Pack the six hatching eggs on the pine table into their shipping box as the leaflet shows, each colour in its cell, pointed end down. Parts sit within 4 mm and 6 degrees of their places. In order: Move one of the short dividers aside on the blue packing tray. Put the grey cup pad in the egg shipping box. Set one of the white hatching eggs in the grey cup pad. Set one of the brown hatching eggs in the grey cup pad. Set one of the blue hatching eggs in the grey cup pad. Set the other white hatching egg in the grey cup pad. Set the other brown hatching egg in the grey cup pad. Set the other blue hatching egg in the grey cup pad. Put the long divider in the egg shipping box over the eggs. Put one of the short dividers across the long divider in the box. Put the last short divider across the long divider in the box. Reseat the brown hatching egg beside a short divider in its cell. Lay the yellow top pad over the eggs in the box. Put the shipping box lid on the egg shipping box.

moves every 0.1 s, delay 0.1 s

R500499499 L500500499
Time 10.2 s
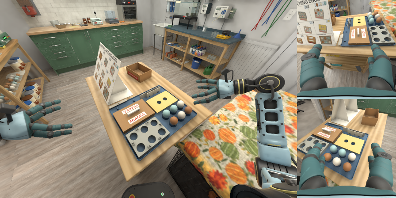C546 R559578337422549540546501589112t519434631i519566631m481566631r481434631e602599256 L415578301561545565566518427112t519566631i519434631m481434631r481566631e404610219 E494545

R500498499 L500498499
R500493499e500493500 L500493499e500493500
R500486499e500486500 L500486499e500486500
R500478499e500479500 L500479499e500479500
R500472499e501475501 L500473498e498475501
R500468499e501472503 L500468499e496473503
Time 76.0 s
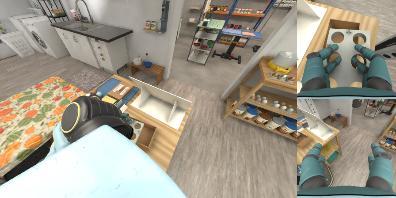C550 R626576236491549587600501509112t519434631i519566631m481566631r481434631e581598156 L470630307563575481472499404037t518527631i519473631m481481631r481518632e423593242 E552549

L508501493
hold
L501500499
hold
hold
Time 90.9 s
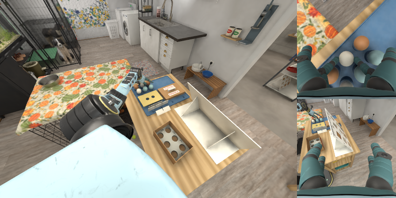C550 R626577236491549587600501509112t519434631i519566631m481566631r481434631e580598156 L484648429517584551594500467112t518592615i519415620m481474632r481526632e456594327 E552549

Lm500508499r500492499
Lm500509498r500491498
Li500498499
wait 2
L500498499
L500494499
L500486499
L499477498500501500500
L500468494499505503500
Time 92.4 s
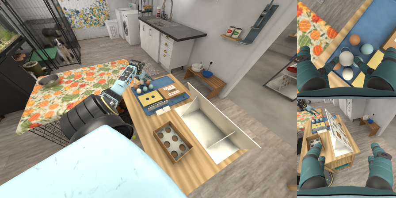C550 R626577235491549587600501509112t519434631i519566631m481566631r481434631e580598156 L486633423516587546589508454112t518592615i519413619m481474632r481526632e449593326 E552549

L510489460495521511500
L510491460494521510500
L510492460494521510500
L510492460494521509500
L511494459494521509500
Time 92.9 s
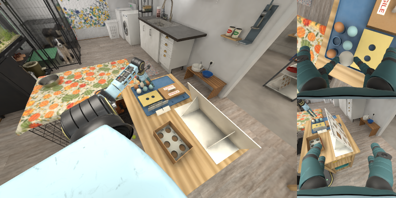C550 R626577236491549587600501509112t519434631i519566631m481566631r481434631e581598156 L490628406513592536568518429112t518592615i519413619m481474632r481526632e442593323 E552549

L511494459493521509500
L511495459493522508500
L511495459493522508500
L512496459493522507500e493495500
L512496459493522506500
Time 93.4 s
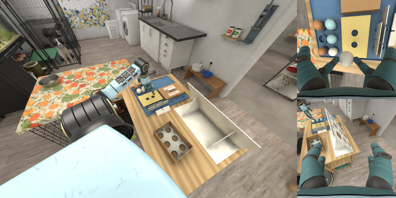C550 R626577236491549587600501509112t519434631i519566631m481566631r481434631e581598156 L495626388510597524540518410112t518592615i519413619m481474632r481526632e437592322 E552549

L512497460493522506500
L512497460493522505500
L512497460493522505500e497494503
L512497459493522504500e494486508
L512498460493523504500e491478512
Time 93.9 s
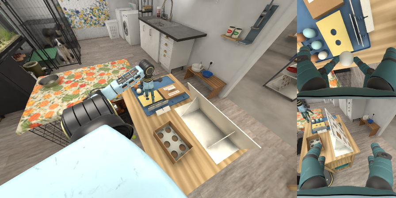C550 R626577236491549587600501509112t519434631i519566631m481566631r481434631e580598156 L500625371507599512507511401112t518592615i519413619m481474632r481526632e435590322 E552549

L512498460492523503500e494478512
L512498460492522502500e497478512
L512498460492522502500e501484510
L512499459491522501500e505492508
L513498460491523501500e508497507
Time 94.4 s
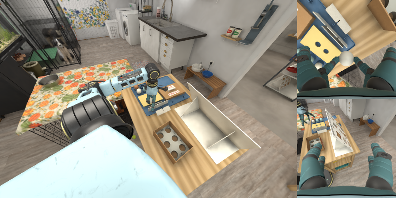C550 R626577236491549587600501509112t519434631i519566631m481566631r481434631e580598156 L506624353504600500473501404112t518592615i519413619m481474632r481526632e433582327 E552549

L513499460491523500500e509497507
L513499460492522500500e511501506
L513499460492522499500e513504505
L514499460491522498500e514503505
L514499461491522498500e516506504
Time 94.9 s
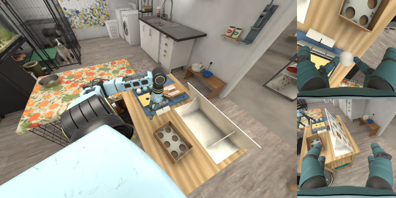C550 R626577236491549587600501509112t519434631i519566631m481566631r481434631e581598156 L512624334500599486440489421112t518592615i519413619m481474632r481526632e438581330 E552549

L514499461491522497500e517506504
L514500460491522497500e518506504
L514500461491521497500
L513500461491521496500
L514500461490521495500e520509502
